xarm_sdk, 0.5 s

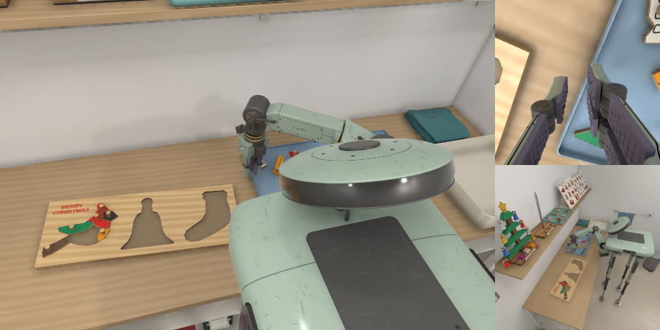R 628 1 73, 0 1 -100, 34 -94 -1, 19. Base. Camera -183 288 976, 66 -22 -72, -26 -96 6
arm.set_servo_cartesian([627.6, 0.9, 72.9, -179.5, -0.1, 19.7])
arm.set_gripper_position(135)
base.move(0.0, 0.0, 0.0)

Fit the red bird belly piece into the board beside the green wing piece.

arm.set_servo_cartesian([658.9, -141.7, 70.5, -179.9, -0.2, -15.2])
